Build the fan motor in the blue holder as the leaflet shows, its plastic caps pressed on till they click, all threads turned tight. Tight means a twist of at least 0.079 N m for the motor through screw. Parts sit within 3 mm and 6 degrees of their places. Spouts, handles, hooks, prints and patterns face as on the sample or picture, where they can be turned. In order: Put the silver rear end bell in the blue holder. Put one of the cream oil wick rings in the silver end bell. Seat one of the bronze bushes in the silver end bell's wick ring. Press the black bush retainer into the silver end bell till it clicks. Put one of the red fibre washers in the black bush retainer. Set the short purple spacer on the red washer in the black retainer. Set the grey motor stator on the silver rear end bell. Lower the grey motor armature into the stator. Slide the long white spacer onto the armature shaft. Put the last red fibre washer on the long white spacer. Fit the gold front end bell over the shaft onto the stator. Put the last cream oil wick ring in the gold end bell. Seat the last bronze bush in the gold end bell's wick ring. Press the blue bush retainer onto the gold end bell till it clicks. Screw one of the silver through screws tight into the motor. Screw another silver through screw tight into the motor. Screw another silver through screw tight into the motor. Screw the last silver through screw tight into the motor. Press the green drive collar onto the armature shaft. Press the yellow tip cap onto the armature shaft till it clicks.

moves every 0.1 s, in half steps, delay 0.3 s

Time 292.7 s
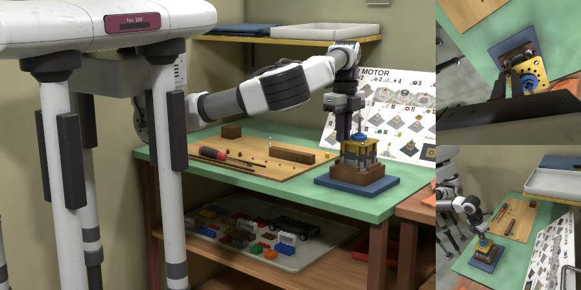C515 R586602615501600500571499570012e538553537

R500500500500384500500
R500502500500384500500
R500500500500384500500e500492503
R500500500500384500500
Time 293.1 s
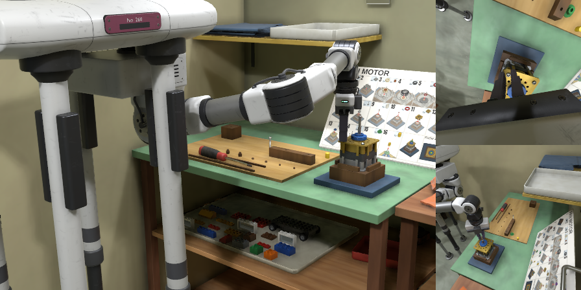C515 R586602615501600501500499600012e539558537

R500498500500386500500
R500500500500384500500e503510500
R500500500499384498500e497490500
R500500500500384500500
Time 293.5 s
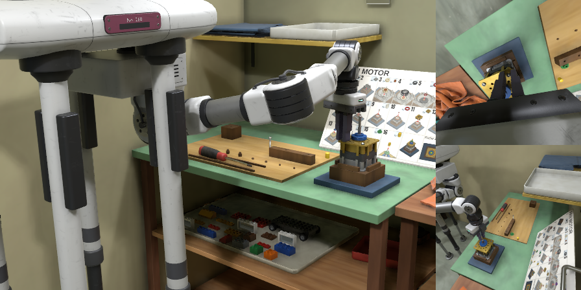C515 R586602615500600501429500570012e540559537

R500500500500384500500
R500500500500384500500e500500500
R500500500500384500500e496482501
R500500500500386500500
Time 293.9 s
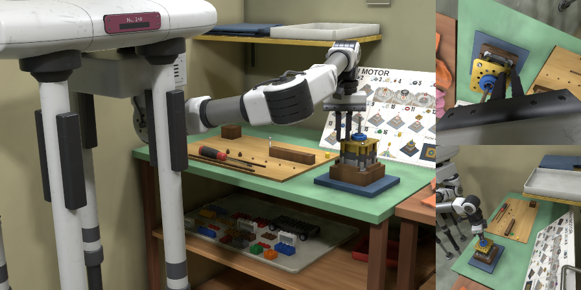C515 R586602615500600501400500508012e539558537

R500500500500386500500
R500502500500384500500e501502502
R500500500500384500500e498490501
R500500500500384500500
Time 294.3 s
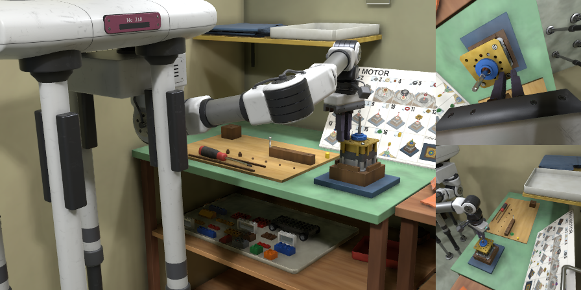C515 R586602615500600501431501427012e540559537

R500500500500384500500
R500500500500384500500e498494501
R500500500500384500500
R499498498500384500500e500498500
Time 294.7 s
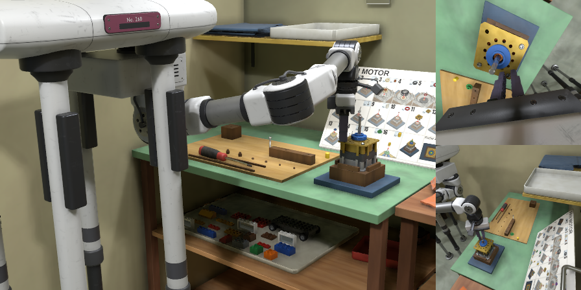C515 R586602615500600501504501400012e540560537

R500500500500392500500
R500500500499430498500
R500502500500470500500
hold
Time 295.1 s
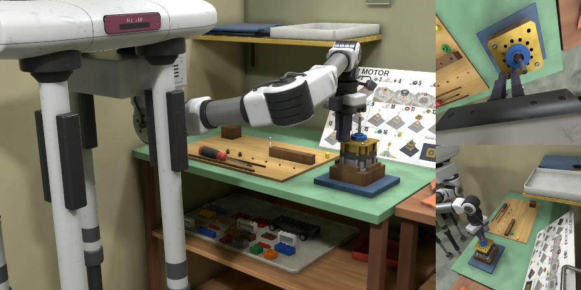C515 R586602614500600501573500432012e540559537

R500500500500500500488
hold
hold
hold
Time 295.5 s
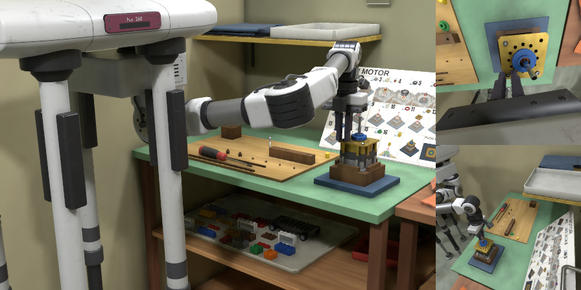C515 R586602614500600501582500442012e540560537

hold
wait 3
R500500500500544500500
R500500500500588500500
R500500500500614500500
